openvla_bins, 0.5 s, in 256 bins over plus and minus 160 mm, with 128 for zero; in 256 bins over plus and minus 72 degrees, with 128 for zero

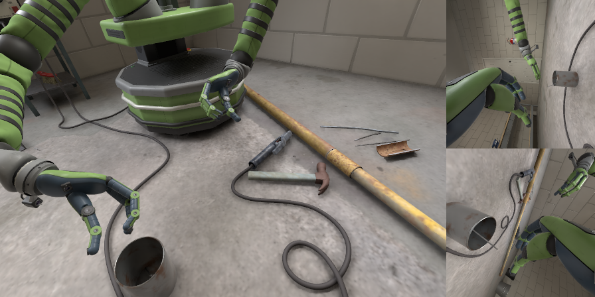R -192 146 349, 64 66 -39, 72 -35 60, 40, tips 14 13 147, 23 69 144, 6 68 144. L 11 -85 533, 23 85 -47, 87 3 49, 40, tips 15 -13 147, 23 -69 144, 6 -69 144. Camera 535, -9 -79 -61

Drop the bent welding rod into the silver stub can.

109 105 119 128 128 128 88 128 128 128 128 128 128 128 128 128 128 128 128 128 128 128 86 128 128 128 128 128 128 128 128 128
